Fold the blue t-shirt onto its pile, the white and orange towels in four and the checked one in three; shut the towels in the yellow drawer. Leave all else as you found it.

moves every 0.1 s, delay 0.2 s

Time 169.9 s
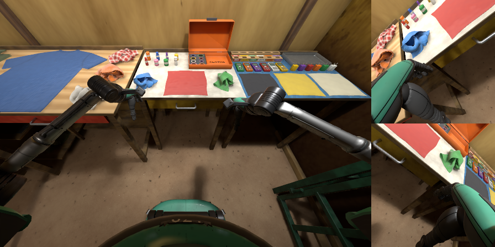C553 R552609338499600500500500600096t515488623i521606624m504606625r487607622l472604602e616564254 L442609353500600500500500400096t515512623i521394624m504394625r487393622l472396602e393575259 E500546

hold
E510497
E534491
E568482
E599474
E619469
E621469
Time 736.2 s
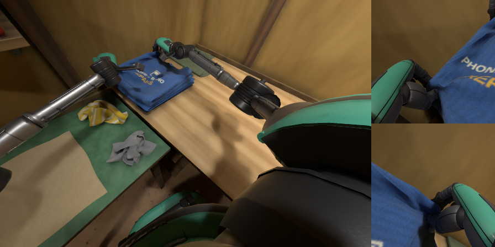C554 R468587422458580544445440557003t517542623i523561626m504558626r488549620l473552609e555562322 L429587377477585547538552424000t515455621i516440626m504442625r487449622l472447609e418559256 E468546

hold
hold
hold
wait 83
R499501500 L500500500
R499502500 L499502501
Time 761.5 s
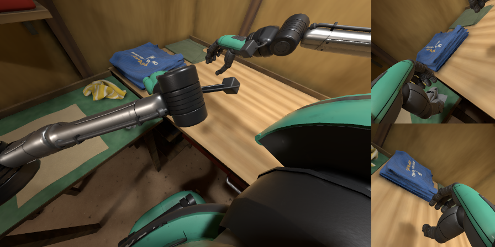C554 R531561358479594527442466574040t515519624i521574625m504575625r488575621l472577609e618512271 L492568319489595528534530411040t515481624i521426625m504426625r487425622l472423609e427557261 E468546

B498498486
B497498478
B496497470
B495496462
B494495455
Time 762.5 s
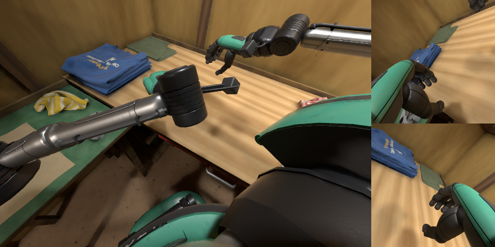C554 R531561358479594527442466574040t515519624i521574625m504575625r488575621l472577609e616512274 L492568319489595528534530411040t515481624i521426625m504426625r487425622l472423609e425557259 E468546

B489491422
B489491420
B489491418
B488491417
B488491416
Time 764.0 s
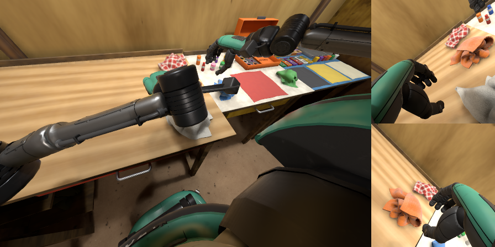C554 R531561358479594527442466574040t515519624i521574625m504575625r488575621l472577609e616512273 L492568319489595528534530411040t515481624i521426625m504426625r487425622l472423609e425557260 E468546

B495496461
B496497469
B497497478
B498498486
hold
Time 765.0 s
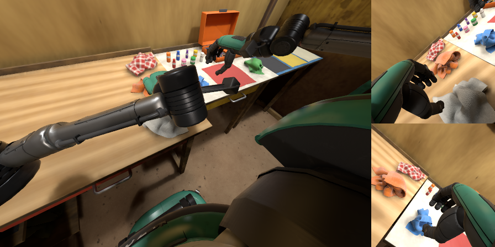C554 R531561358479594527442466574040t515519624i521574625m504575625r488575621l472577609e618512271 L492568319489595528534530411040t515481624i521426625m504426625r487425622l472423609e427557261 E469546

E558512
E548509
hold
hold
hold
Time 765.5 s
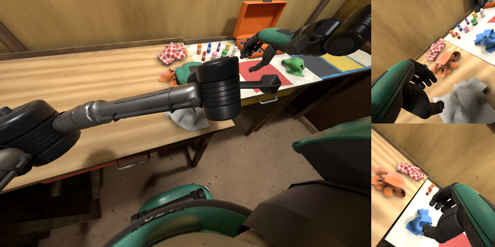C558 R558560349485594531460466585040t515519624i521574625m504575625r488575621l472577609e624511245 L512567319496595530513530406040t515481624i521426625m504426625r487425622l472423609e436556277 E481548

hold
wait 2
R502500500 L502502499499498500500t500499500i500501500m500501500r500501500
R504500500 L504505498498496499500r500504500l500504500e506495503
R507499501 L507509496496494499500t500491498i500505499m500503499e509491504
R509499502 L509512495494491499500t500498500i500502500m500502500r500502500l500501500e514490505
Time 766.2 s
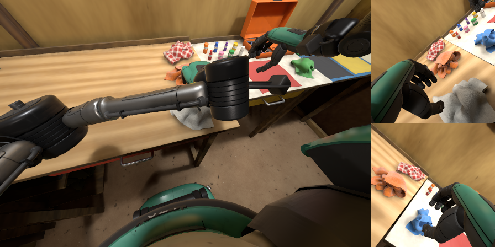C558 R561559348486594531462466586040t515519624i521574625m504575625r488575621l472577609e624511241 L514567319496596529512529405040t515481624i521426625m504426625r487425622l472423609e438556279 E483549

R511499502 L512515494493489498500t500494499i500503500r500501500l500501500e517483506
R513500502 L513518493493487498500t501486497i499507499m500504499e517477507
R513499502 L512517494493487498500t500499500i500501500m500501500e518477506
R513499501 L512518494492487498500t500493499i500504499m500503499e519484504
R513499501 L511520495492488497500t499509502i500497501m500499501e518492501
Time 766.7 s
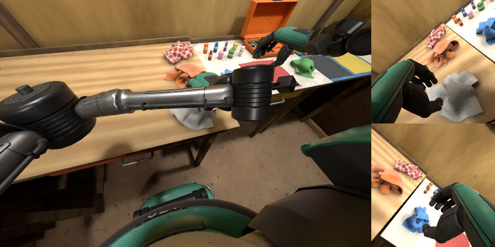C558 R567559349486594532462466586040t515519624i521574625m504575625r488575621l472577609e624510240 L519575316495598518529519406028t515473623i521431625m504429625r487429622l472427610e445548282 E483549

R513499501 L510521496494490497500e515496500
R514500500 L508523498495492498500i500497501e511500499
R514500500 L505524500496494498500e508505499
R513500500 L504523501496495498500e505508498
R511500499 L503521501497496498500
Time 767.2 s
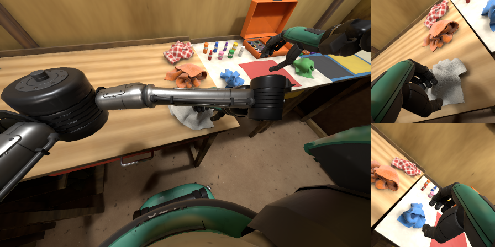C558 R574559349486594532462466586040t515519624i521574625m504575625r488575621l472577609e624510237 L525586313497600505549506413031t515476624i521430625m504430625r487429622l472427610e454544283 E483549

R509499499 L503515501498497498500
R506499499 L502510501499498499500
hold
L500501500
hold
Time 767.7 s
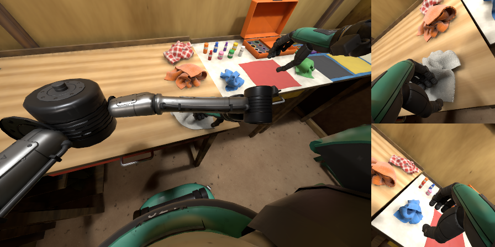C558 R579559349486594532462465586040t515519624i521574625m504575625r488575621l472577609e624512235 L527596313500600500555500416032t515477624i521430625m504429625r487429622l472427610e456548282 E483549

R500500500
hold
hold
hold
R500499499
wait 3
L499501500
L500502500
R500500500 L500504500
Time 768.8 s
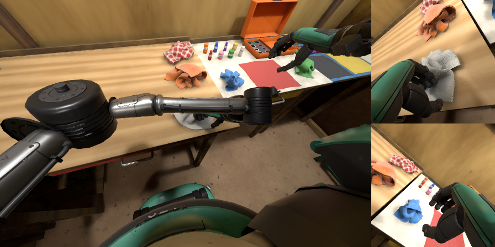C558 R579559349486594532462466586040t515519624i521574625m504575625r488575621l472577609e624512234 L527596313500600500555500416032t515477624i521430625m504429625r487429622l472427610e456548282 E483549

L500506500
L500508500
L500509499
L501508499
L500508499
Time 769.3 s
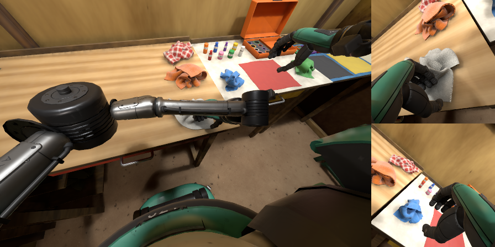C558 R579559349486594532462466586040t515519624i521574625m504575625r488575621l472577609e624512234 L527599314500600500555501416032t515477624i521430625m504429625r487429622l472427610e456549281 E483549

L500508500
L500507500
L500506499
L501506499
Li500499500
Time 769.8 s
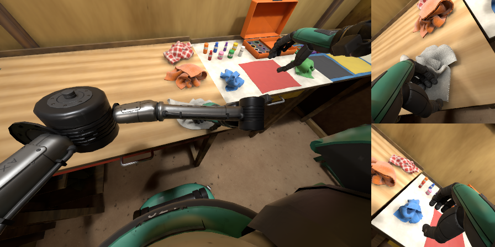C558 R579559349486594532462466586040t515519624i521574625m504575625r488575621l472577609e624512235 L527602314500600501555501417032t515477624i521430625m504430625r487429622l472427610e457551281 E483549

hold
L500506500m500500501
hold
Lt500498500i500501500m500502501r500502500l500502500
L500505500498500499500t501495499m500500501r500505500l500505500
L499505501t501486497i500506499m500502500
L499505501t502476493i500512497m500505499r500504500l500504500
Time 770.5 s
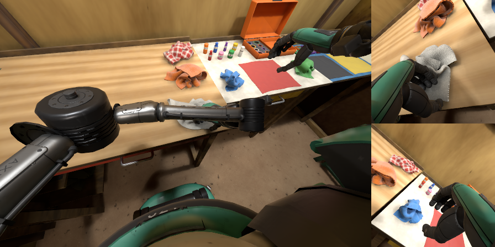C558 R579559349486594532462466586040t515519624i521574625m504575625r488575621l472577609e624512235 L527603314499600502555502417031t515476624i521431625m504430625r487430622l472428610e457551281 E483549

L499505501t503471489i500516495m500508498
L499504501t503477490i500514496m500508498r500503500l500503500
L499504501t502485493i499511497m500507499r500503500l500504500
L499503501m500506500r500504500l500504500
L499503501t502485493i499512496r500503500l500504500
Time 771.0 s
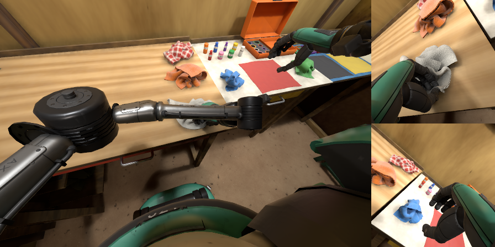C558 R579559349486594532462466586040t515519624i521574625m504575625r488575621l472577609e624512234 L526603315499600501555501417001t517455619i521440623m504437622r487436622l472434610e456551281 E483549

L499503502t502484493i500513496m500505500r500503500l500503500
L498503502t502483492i500514495m501505499r500503500l500503500
L498503502t502482491i500515495m501505499r500503500l500503500
Lt502481491i499516495m500505499
L499504502
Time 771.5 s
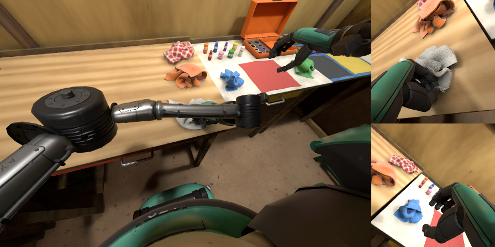C558 R579559349486594532462465586040t515519624i521574625m504575625r488575621l472577609e624512235 L526603316500600501555501417000t517455620i521441624m504442622r487441621l472439610e456551281 E483549

L498504503t502480490i498516494m500505499r500502500l500502500
Lt502478489i499517493m501505499r500502500l500502500
Lr500502500l500502500
hold
L499504501i499518493m500505498r500501500l500501500
hold
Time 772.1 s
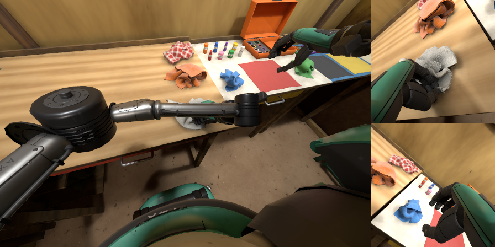C558 R579559349486594532462465586040t515519624i521574625m504575625r488575621l472577609e624512235 L525603316500600501555501417000t517455621i521441625m505444623r487445621l472443610e455551281 E483549

Lt502477488
Lm500505499r500501500l500501500
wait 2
L499502501i499519492m501505498r500501500l500501500
L498500501t502476488
L498495500m500505498
L497490500m500505498e497493502
L497486500r500501500l500501500
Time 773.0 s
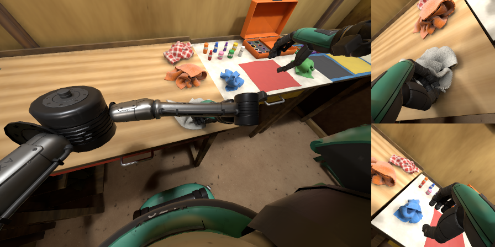C558 R579559349486594532462466586040t515519624i521574625m504575625r488575621l472577609e624512234 L525602316500600500555500417000t518455621i523441625m505446623r487447621l472445610e455551281 E483549

L496484499t501477487i495520492m500505498
L496484499500502500500m500503499
L495484500500504500500r500501500l500501500
L495484500500504500500i500522491m501503499
L494485500500504500500i501523491r500501500e491485503
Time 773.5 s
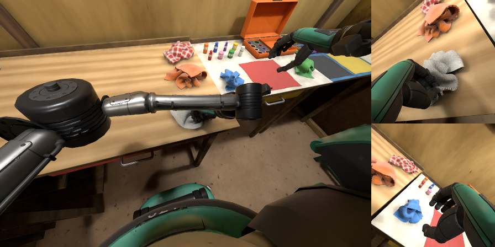C558 R579559349486594532462466586040t515519624i521574625m504575625r488575621l472577609e624512234 L523596316500600500554500416000t513451620i519440626m504449622r487448621l472446610e452548282 E483549

L495486500500504500500e491481503
L495488500500504500500t505481490e492484503
L496491500m501504499l500501500e494490502
L498494500499502500500e497496501
Lt505480489i502524490r500501500
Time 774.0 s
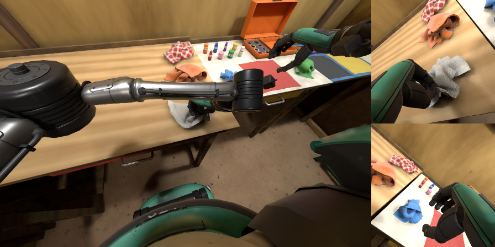C558 R579559349486594532462466586040t515519624i521574625m504575625r488575621l472577609e624512234 L521588316500600501548501412000t514449619i517440626m504449622r487449621l472447610e448540284 E483549

Lm501505498l500501500
hold
Lr500501500
L499500500t503488492i495513494
Li495511495
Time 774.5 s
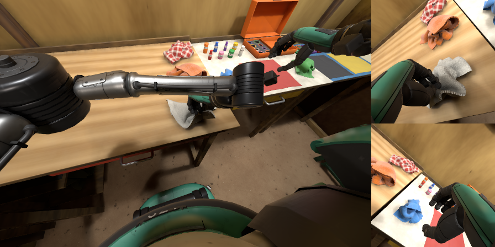C558 R579559349486594532462466586040t515519624i521574625m504575625r488575621l472577609e624512234 L520586316500600500546500411000t516442617i524450624m505450623r487450621l472448610e447539284 E483549

hold
Lt504488493i498514494r500499500l500499500
Li500514493
hold
Lt505491495i501512495m501504498
Lt503499498i501507498m501502499
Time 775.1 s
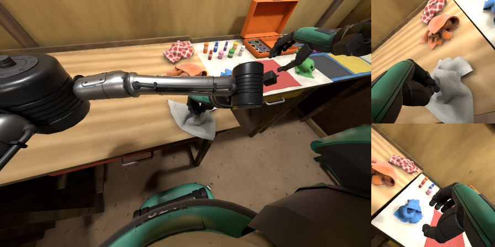C558 R579559349486594532462466586040t515519624i521574625m504575625r488575621l472577609e624512234 L520586316500600500546500411000t513441616i519450624m503449623r487450621l472447610e447539284 E483549

Lt501507502i501503501m500500501 B499500499
Lt499514504i499497502m500497502 B492498499
Lt499514504 B479495498
Lt499513504i500498500m500496502 B465491498
Lt498512504 B454488497
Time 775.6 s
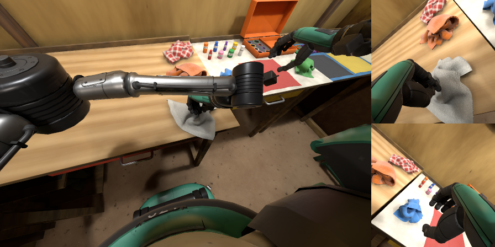C558 R580559349486594531462466586040t515519624i521574625m504575625r488575621l472577609e625512233 L520586316500600499546499411000t514444617i523449626m504450623r487449622l472447610e447539283 E483549

Lt498512504i501496501 B447487496
B446487496
Lt497517505i502497502m499498503 B451488497
Lt497518505i502496502 B460490498
Lt496517504 B473493498
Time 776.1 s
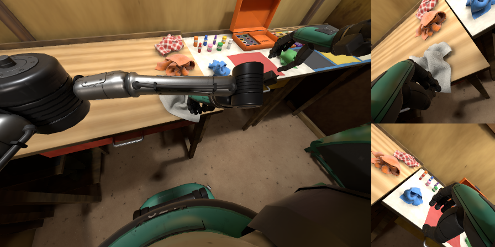C558 R579559349486594532462465586040t515519624i521574625m504575625r488575621l472577609e624512235 L520586316500600500546500411000t514446615i523450625m504451623r487449622l472447610e446539284 E483549

Lt496517503 B487497499
Lt497512502i500499500m500498501
Lt500506501i499499500
Lt502498500i498505499m501503499
Lt504483495i498510496m501507496
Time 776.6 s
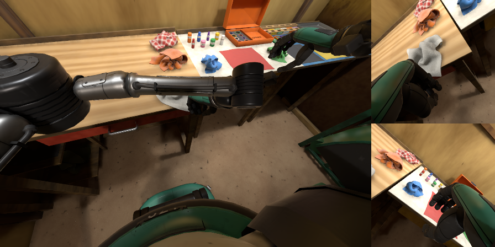C558 R579559349486594532462465586040t515519624i521574625m504575625r488575621l472577609e624512235 L520586316500600500546500411001t511465619i524448626m503449626r487449622l472447610e446539284 E483549

Lt505472489i498516493m501509495
Li498513494m501507495
Lt503486494i499509496m501504497
Lt503512504i505494502m501497501
Lt502508504
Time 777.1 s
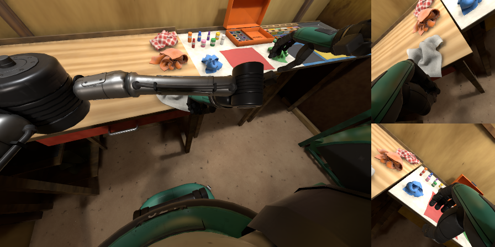C558 R579559349486594532462465586040t515519624i521574625m504575625r488575621l472577609e624512234 L520586316500600500546500411000t510458618i517454624m503452624r487449622l472447610e446539284 E483549

Lt501505503i500488504m499492501r500493500l500496500
L499500499501501500500t500507502i500483503m500488501l500492500
L498501500503501501500t501511501i501479502m500483501r500488500l500484500
L496502500506503502500t501516501i500480500m500482500r500487500l501485500
L495504500508504503500t501517501i499481498r500483500l499482500
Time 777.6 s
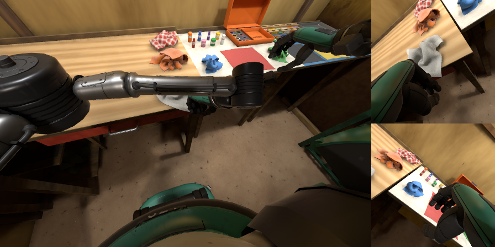C558 R579559349486594532462466586040t515519624i521574625m504575625r488575621l472577609e624512234 L520586316500600500546500411004t513464622i523447627m503444625r487445621l472444610e446539284 E483549

L494505500510505504500m500488500l500486499
L494505500511506504500r500489500e493501500
L493506500511507504500t501502501e491508499
L492507500512506504500i499500499r500496500e491513498
L492506500512506504500m500500499e491513497
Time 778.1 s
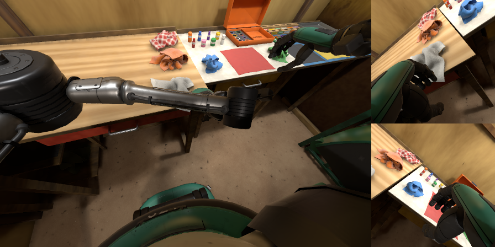C558 R579559349486594532462466586040t515519624i521574625m504575625r488575621l472577609e624512234 L517588317495599516538517409047t514484623i522422626m504423626r487425621l472420609e444538284 E483549

L492506499512506504500e491513497
L493507499512506504500e491513497
L493507500512506504500e491513496
L493507502512506504500e491513496
L494508502512506504500e493508497
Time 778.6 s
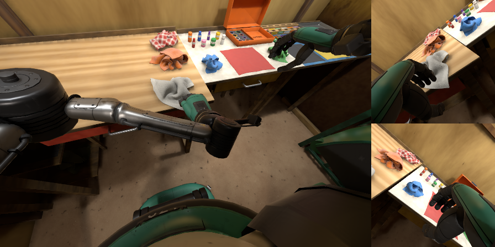C558 R579559349486594532462466586040t515519624i521574625m504575625r488575621l472577609e624512234 L513591318491592538525539412048t515485624i521422625m504422625r487421621l472419609e439545282 E483549

L495510502512505503500e495509497
L496510503513504502500e496512496
L497511504513504502500e496516495
L497511504513504502500e496517494
L497511504512504501500e496518493
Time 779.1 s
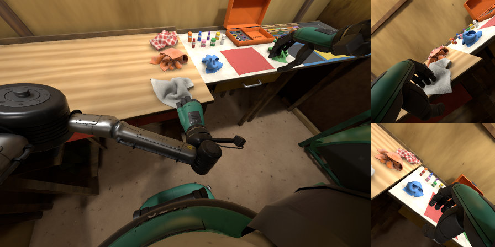C558 R579559349486594532462466586040t515519624i521574625m504575625r488575621l472577609e624512234 L510596320490580559514560421048t515485624i521422625m504422625r487421621l472419609e436551280 E483549

L498510504511504501500e496517493
L499508504509503501500e497514493
L499505502506501501500e498511495
Le499506497
L500501500501500500500
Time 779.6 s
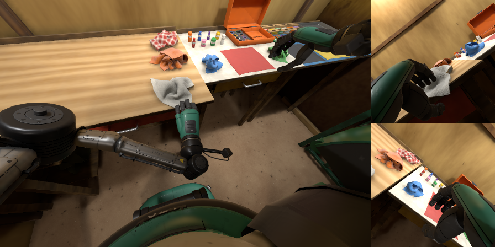C558 R580559349486594532462466586040t515519624i521574625m504575625r488575621l472577609e624512234 L509601323492566575507575435048t515485624i521422625m504422625r487421621l472419609e434560277 E483549

hold
hold
L500501501
L500501503e497506497
L499503505e495509495
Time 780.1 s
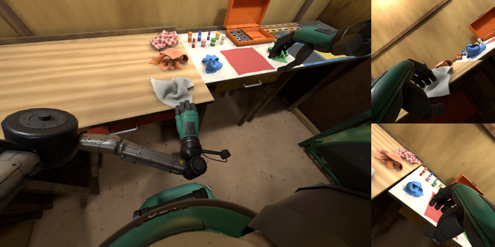C558 R579559349486594532462466586040t515519624i521574625m504575625r488575621l472577609e624512234 L509601323492563577506577437048t515485624i521422625m504422625r487421621l472419609e434562276 E483549

L498504506e496509495
L499505508e497508495
L500506509e498508495
L500506509e498507495
L499506509e498508495
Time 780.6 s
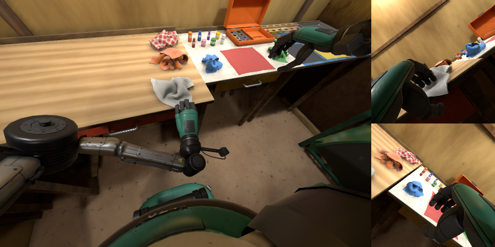C558 R580559349486594532462466586040t515519624i521574625m504575625r488575621l472577609e624512234 L508603326492564577506577437048t515485624i521422625m504422625r487421621l472419609e432565274 E483549

L499505509e498507495
L500506509e499507495
L500505508e500507495
L500505507e499507496
L500504505e499504498
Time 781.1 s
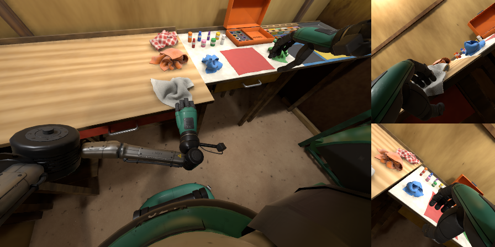C558 R579559349486594532462466586040t515519624i521574625m504575625r488575621l472577609e624512234 L508607331492564577506577437048t515485624i521422625m504422625r487421621l472419609e432570271 E483549

L500502503
L500500501
hold
L500500500
hold
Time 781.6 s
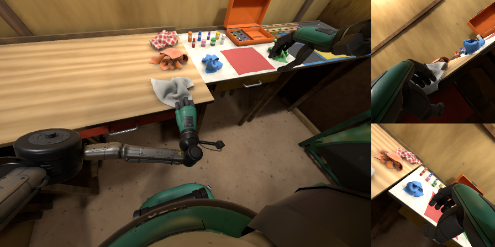C558 R579559349486594532462466586040t515519624i521574625m504575625r488575621l472577609e624512234 L508608333492564577506577437048t515485624i521422625m504422625r487421621l472419609e432571270 E483549

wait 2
L500498499t500499500r500504500l500504500
Lt501492500i500504500m500501500r500506500l500506500
L500497499t500498500i500502500m500502500r500502500l500504500
L500497499t500496500i500504500m500504500r500505500l500505500
L499497500t500497500i500504500m500504500
L499497500i500504500m500504500r500505500l500505500
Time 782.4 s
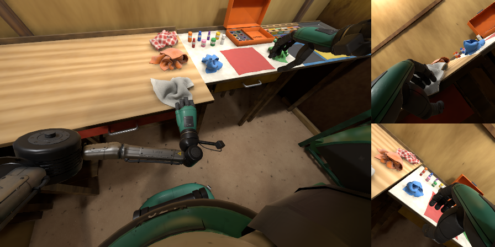C558 R580559349486594532462466586040t515519624i521574625m504575625r488575621l472577609e624512234 L508607333492564577506577437042t515480624i521424625m504423625r487426622l472424609e432571270 E483549

L500497499t500496500i500504500m500504500r500504500
L500497499t500497500i500504500m500504500r500505500l500505500
L500497499t500497500i500504500m500504500
L500497499t500497500i500504500m500504500r500505500l500505500
L500497499t500496500i500504500m500504500r500504500
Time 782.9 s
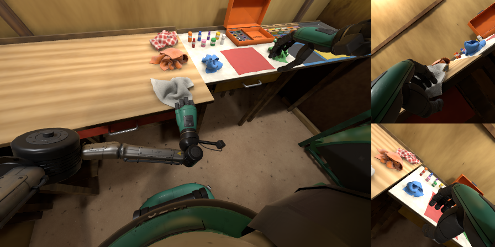C558 R579559349486594532462466586040t515519624i521574625m504575625r488575621l472577609e624512234 L508606333492564577506577437032t515477624i521430625m504429625r487432622l472430609e431571270 E483549

L500497499t500494500i500504500m500504500r500505500l500505500
L500497500t500496500i500504500m500504500r500504500
L500497502t500494500i500504500m500506500r500505500l500505500
L500497502i500504500m500504500r500504500l500504500
L499498502i500504500m500504500r500505500l500504500
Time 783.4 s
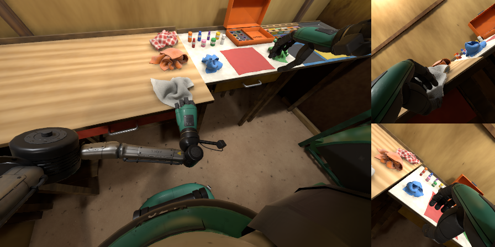C558 R579559349486594532462466586040t515519624i521574625m504575625r488575621l472577609e624512234 L508605333492564577506577437020t515471624i521436625m504435625r487439622l472437609e431571270 E483549

L499498502t499496500i500504500m500504500r500505500l500504500
L500498502t499496500i500505500m500504500r500505500l500504500
L500498501t500496500i500505500m500504500r500505500l500505500
Lt500496500i500505500m500504500r500505500l500505500
Lt500496500i500505500m500504500r500505500l501505500
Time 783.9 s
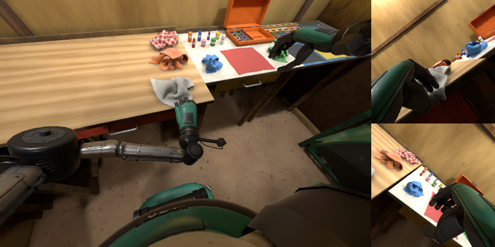C558 R580559349486594532462466586040t515519624i521574625m504575625r488575621l472577609e624512234 L508603334492564577506577437008t515465624i521442625m504442625r487446622l472443609e431570271 E483549

Lt500496500i500505500m500505500r500505500l501505500
Lt500495500i500505499m500505500
Lt500495500i500506499m500505500
Lt500494500m500505500
Lt500494500
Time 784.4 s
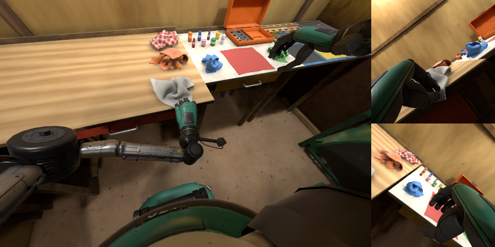C558 R580559349486594532462466586040t515519624i521574625m504575625r488575621l472577609e624512234 L508603334492564577506577437000t515460625i521448626m504448625r487453622l473450609e431570271 E483549

Lt501490496i499506498m501502499
Lt503475490i498515494m501508497
Lt505463482i497521490m501511495
Lt505462481i497522489m501512494
hold
